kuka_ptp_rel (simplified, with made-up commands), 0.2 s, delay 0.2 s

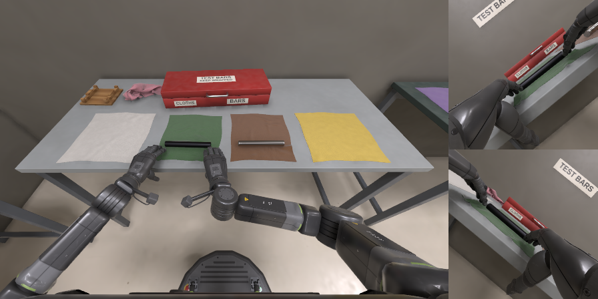R joints 37 16 -79 107 -31 -73 76, 452 58 850, 56 12 -82, 80 18 57, 96, tips 16 -12 123, 21 106 124, 4 106 126, -12 106 122, -28 104 102. L joints -8 43 -14 119 0 -28 40, 459 254 850, 56 -12 -82, -80 16 -57, 96, tips 15 12 123, 21 -105 124, 4 -106 125, -12 -107 122, -28 -103 103. Torso joints 309. Base. Head 0 49. Camera 84 2 1395, 64 0 -77, 0 -100 0

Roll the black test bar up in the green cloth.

R: PTP_REL {A1 0.35, A2 0.14, A3 -0.92, A4 -0.71, A5 -0.26, A6 0.20, A7 1.23}
L: PTP_REL {A1 0.05, A2 -0.63, A3 -0.24, A4 -0.97, A5 -0.47, A6 0.78, A7 -0.19}
